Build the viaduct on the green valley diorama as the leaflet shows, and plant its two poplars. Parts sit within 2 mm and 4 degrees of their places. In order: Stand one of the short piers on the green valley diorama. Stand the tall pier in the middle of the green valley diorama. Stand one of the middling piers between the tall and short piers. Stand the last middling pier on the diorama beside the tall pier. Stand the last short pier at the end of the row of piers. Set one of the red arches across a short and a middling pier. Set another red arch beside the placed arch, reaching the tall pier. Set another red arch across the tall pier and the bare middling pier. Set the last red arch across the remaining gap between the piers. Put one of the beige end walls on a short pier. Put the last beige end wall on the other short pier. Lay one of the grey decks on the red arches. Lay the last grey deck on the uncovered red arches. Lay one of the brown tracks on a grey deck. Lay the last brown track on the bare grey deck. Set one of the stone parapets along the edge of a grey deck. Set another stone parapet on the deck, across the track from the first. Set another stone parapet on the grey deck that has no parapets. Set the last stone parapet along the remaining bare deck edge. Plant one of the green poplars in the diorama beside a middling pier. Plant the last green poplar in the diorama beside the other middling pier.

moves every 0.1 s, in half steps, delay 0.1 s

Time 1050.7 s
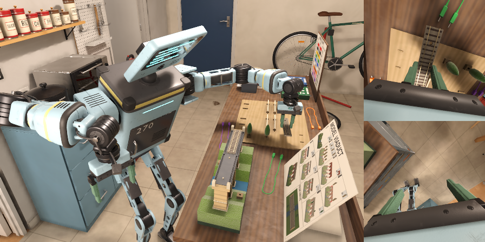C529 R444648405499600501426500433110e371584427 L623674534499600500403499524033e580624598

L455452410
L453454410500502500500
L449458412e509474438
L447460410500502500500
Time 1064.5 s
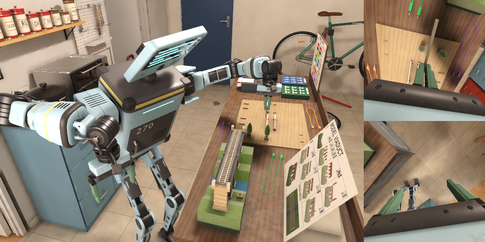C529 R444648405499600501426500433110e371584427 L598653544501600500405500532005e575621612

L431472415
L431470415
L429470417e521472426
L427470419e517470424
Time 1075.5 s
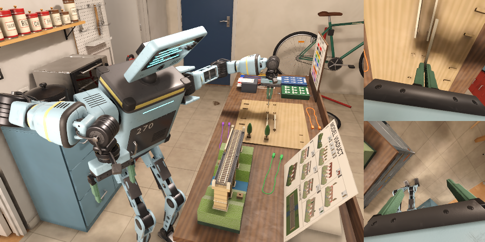C529 R444648405500600501426500433110e371584427 L624670611500600500405500531005e553629638

L465482396e514500488
L465482396
L465480396
L465480398
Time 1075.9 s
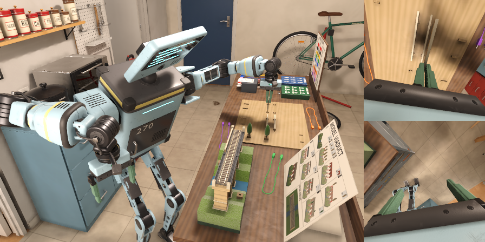C529 R444648405499600501426500433110e371584427 L616666589500600501405500532005e557628635

L465482398
L465482398498502500500
L465480398
L465480398
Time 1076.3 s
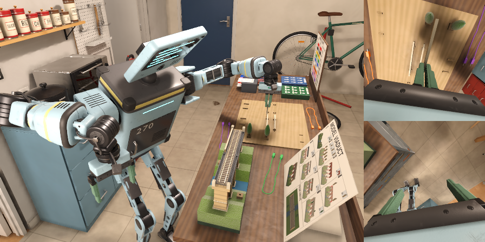C529 R444648405499600501426500433110e371584427 L609662568500600500405500532005e564625628

L465480398
L465480398
L463480400e539478438
Re500494502 L461480400e535474434
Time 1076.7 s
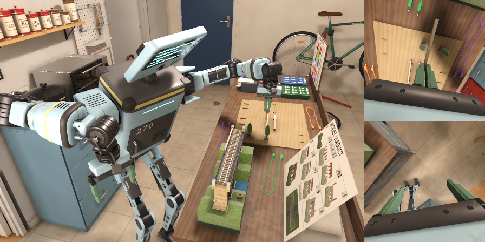C529 R444648405499600501426500433110e371584427 L601657546500600500405500532005e573622615

L459480400e533476430
L457482402e529478426
L453478404
L451478406500502502500
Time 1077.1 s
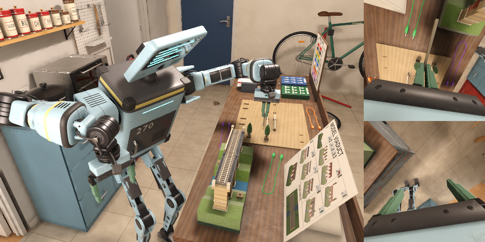C529 R444648405499600501426500433110e371583427 L591653525500600500405500532005e580616599

L447480406
L445480408
L439480415e507476418
Re498504498 L433480419e501472418
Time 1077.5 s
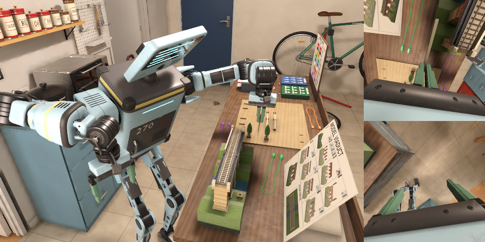C529 R444648405499600501426500433110e371583427 L579649505499600501406499533005e583612580

L427480423500502502500e495470416
L423484427
L425484431500500502500
L435494441
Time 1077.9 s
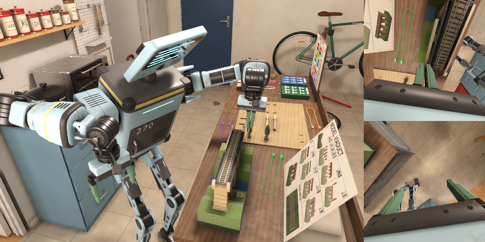C529 R444648405499600501426500433110e371584427 L563645489498600502406498534005e581607562

L456504458500500502500
L474512476
L488514490
hold
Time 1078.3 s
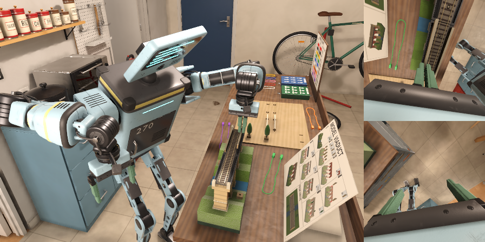C529 R444648405499600501426500433110e371584427 L556647483497600502406497534005e580607555

L500504500
hold
hold
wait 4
L502506500
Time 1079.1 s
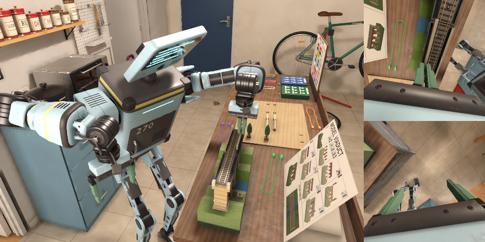C529 R444648405499600501426500433110e371584427 L556647483497600502406497534005e580607555

L504514500498500498500
L504518502e502502508
L502516502498498498500
L500512500
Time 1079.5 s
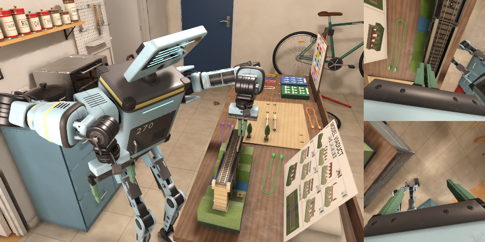C529 R444648405500600501426500433110e371584427 L557650483498600500406498533005e580608556

L500514500
L500512500
L500510500
L500510500
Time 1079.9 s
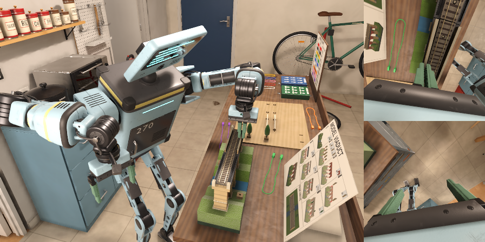C529 R444648405499600501426500433110e371584427 L557653483498600500406498533005e580609556

L500510500
hold
hold
hold
L500500500500500500510
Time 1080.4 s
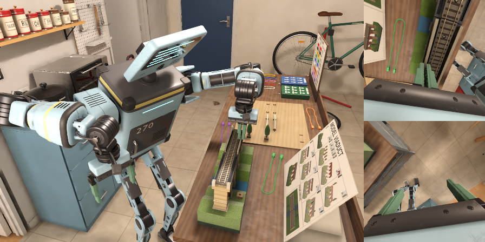C529 R444648405500600501426500433110e371584427 L557654483499600500406499533005e581610556

L500500500500500500508
hold
L500500500
L500498500
L500488500
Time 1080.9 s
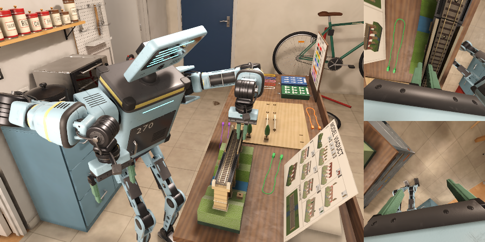C529 R444648405499600501426500433110e371584427 L557654483499600500406499533013e581610556

L502474502
L508454514
L518442530500500500509
L536458554e504484554
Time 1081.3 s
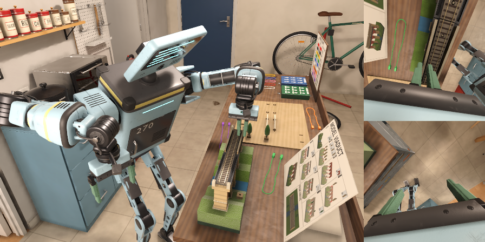C529 R444648405499600501426500433110e371584427 L558647485499600500406499533013e580607559

L553488576
L559514586
L559526584500500498500
L559534582
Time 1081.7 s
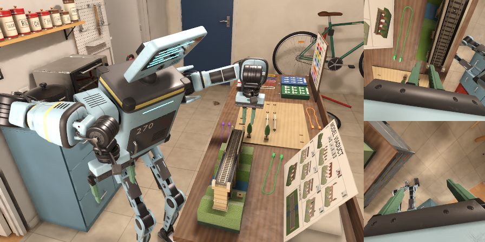C529 R444648405500600501426500433110e371584427 L569645501499600500406499533022e582610577

L559534584e495528588
L557534584e489526586
L557534584500498500500e483524582
L557536584e481526578
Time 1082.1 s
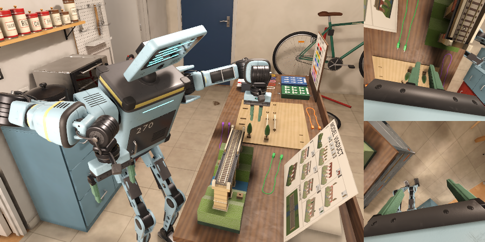C529 R444648405500600501426500433110e371584427 L581653519499600500406499533022e580616597

L557532582e477524572
L557534582e475522568
L559536584
L559534584
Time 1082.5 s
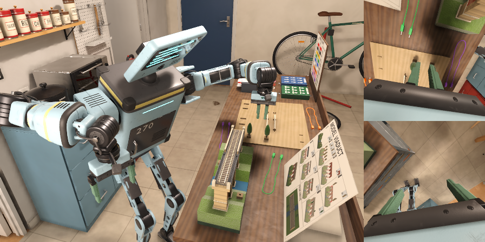C529 R444648405500600501426500433110e371584427 L594660537499600499405499532022e575621612

L557534584502498498500
L557534584
L557534582
L557534582
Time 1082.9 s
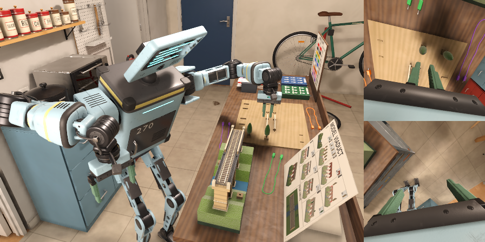C529 R444648405500600501426500433110e371584427 L607668555500600500405500532022e569625622

L557534584
L557534582
L557536580
L551538574
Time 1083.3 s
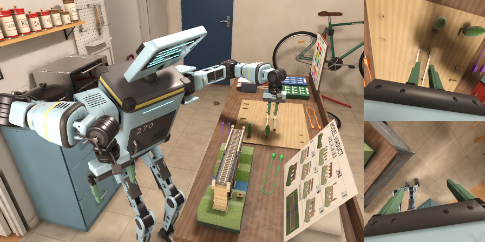C529 R444648405500600501426500433110e371584427 L619675572500600500405500532022e565626627

L543538564
L528532544
L516524522
L506516508
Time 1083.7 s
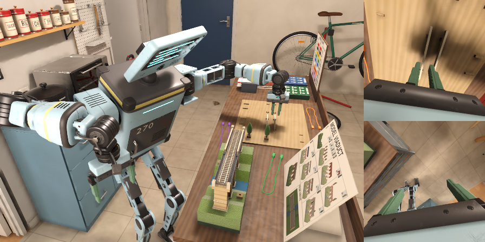C529 R444648405500600501426500433110e371584427 L627683584500600500405500531022e564626628

L502510500
hold
hold
hold
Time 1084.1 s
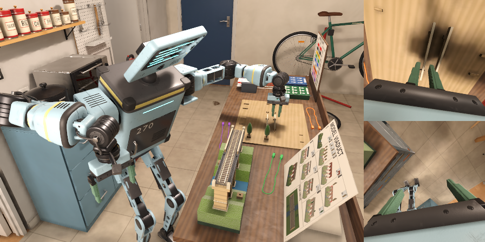C529 R444648405499600501426500433110e371584427 L628684584500600500405500531022e564626628

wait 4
L500508502500498500500
L500518502
L498528502
L498532500
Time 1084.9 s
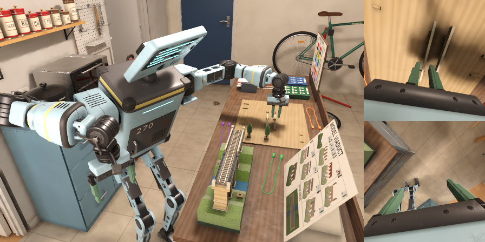C529 R444648405499600501426500433110e371584427 L628688585500600500405500531022e564627628

L498526500
L500516500
L500508500
hold
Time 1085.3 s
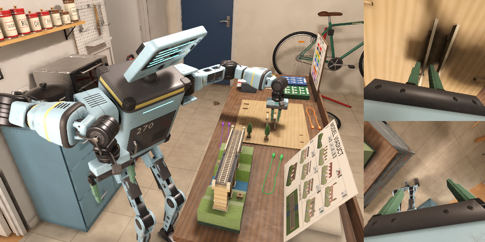C529 R444648405499600501426500433110e371584427 L627692585500600500405500531022e564627628

hold
L500500500500500500478
hold
hold
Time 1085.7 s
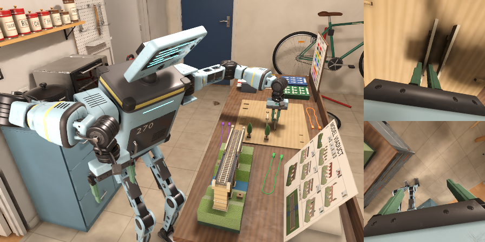C529 R444648405499600501426500433110e371584427 L627692584500600500405500531005e564627628

hold
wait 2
L500486500
L500470500
L500444498
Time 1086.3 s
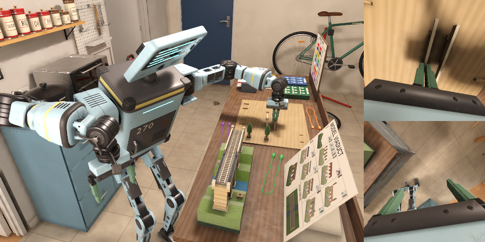C529 R444648405499600501426500433110e371584427 L627690584500600500405500531005e564627628

L496424492
L484414476
L472414456
L459426436
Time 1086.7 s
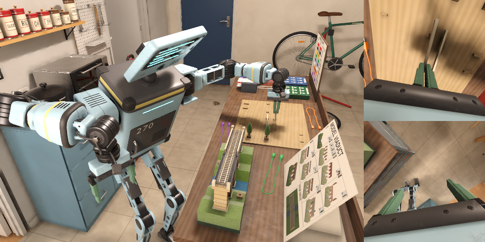C529 R444648405499600501426500433110e371584427 L625674581500600500405501531005e564625628

L449442424500500502500
L443456418
L441462414
L441466414
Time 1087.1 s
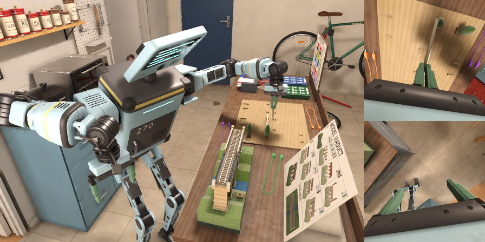C529 R444648405499600501426500433110e371584427 L614662565500600500405500531005e568624623

L441466414
L443468414
L441468412e532484450
L441470412500502500500e532480442
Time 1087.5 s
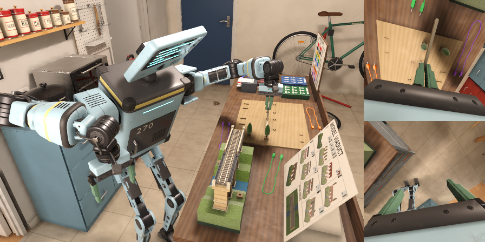C529 R444648405499600501426500433110e371584427 L601655546500600500405500531005e574622613

L441470412e531480436
L439476413e529482430
L439474411e525480426
L439478413e523480420
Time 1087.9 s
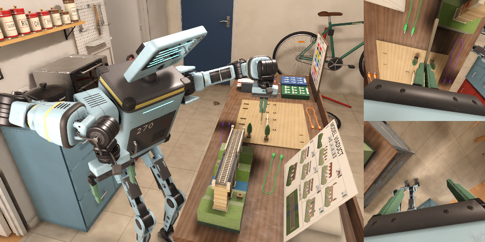C529 R444648405499600501426500433110e371584427 L588648528500600501405500531005e580618598

L439480413498502502500e519482416
L439482411e515480412
Re500500500 L439484411e505468412
L439488411500500502500e497458412
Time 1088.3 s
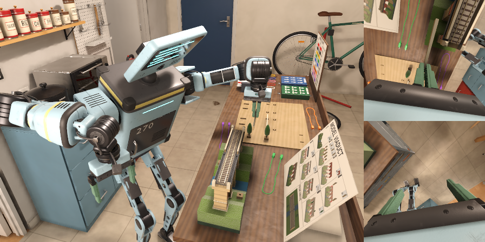C529 R444648405499600501426500433110e371584427 L575644508499600500405499532005e583613579

L439490411e493466408
L437492411e489478404
L437494411498502502500e483482402
L439500411500502502500e477486402
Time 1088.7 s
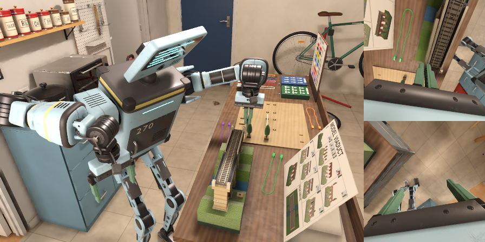C529 R444648405499600501426500433110e371584427 L561642489499600501405498532005e580607558

L437498411e471486406
L437498411e465488408
L437500411500500502500e459494408
L437500411e451492408
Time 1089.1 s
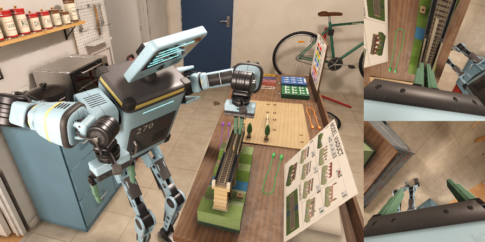C529 R444648405499600501426500433110e371584427 L548642470498600501406497533005e573604537

L439504411500502502500e447496416
L443506416e445500422
L449512426e447502434
L466514448498500500500
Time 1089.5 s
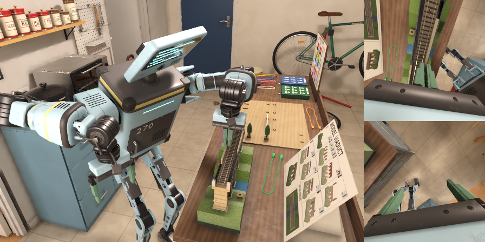C529 R444648405499600501426500433110e371584427 L534643451496600502406496534005e560604520

L482518470
L494514488
L498510498
hold
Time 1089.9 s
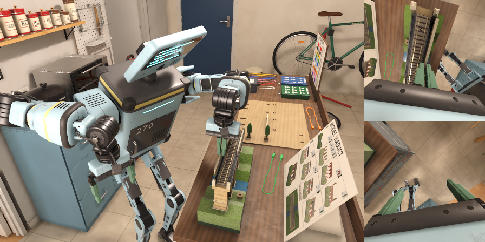C529 R444648405499600501426500433110e371584427 L531646446496600502406496534005e558605517

hold
hold
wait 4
L500508498
L500516496498500498500
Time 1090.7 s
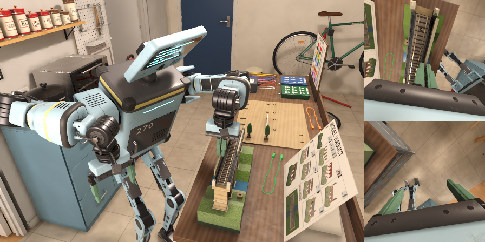C529 R444648405500600501426500433110e371584427 L531646446496600501406496534005e558606517

L500520496
L500520496498500496500
L500518498
L500514498
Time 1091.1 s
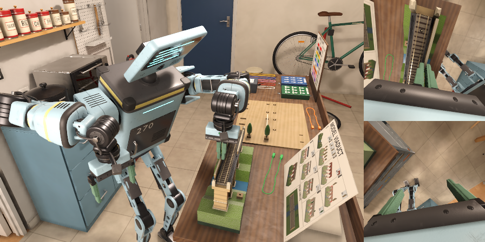C529 R444648405499600501426500433110e371584427 L530651445498600500406498534005e558607516

L502512500
L500512500
L500512500
L500512500
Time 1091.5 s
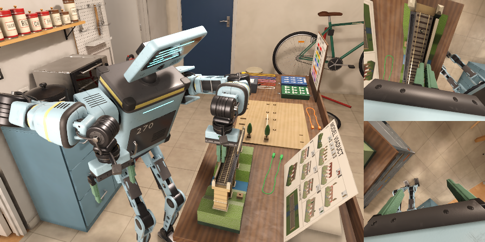C529 R444648405499600501426500433110e371584427 L531653445498600500406498533005e559609516

hold
hold
hold
L500500500500500500510
L500500500500500500508
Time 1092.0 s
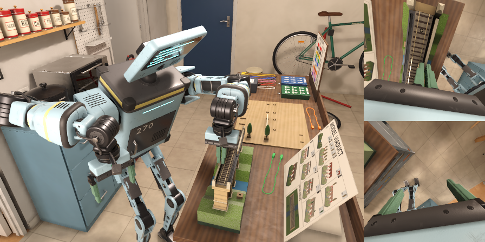C529 R444648405500600501426500433110e371584427 L531654445498600500406498534005e559609516

hold
hold
L502498500
L502488500
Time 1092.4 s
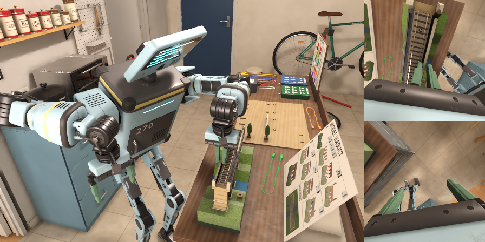C529 R444648405499600501426500433110e371584427 L530654445498600500406498534012e559609516

L504474504
L514458522
L528450546500500500509e528470544
L543460570
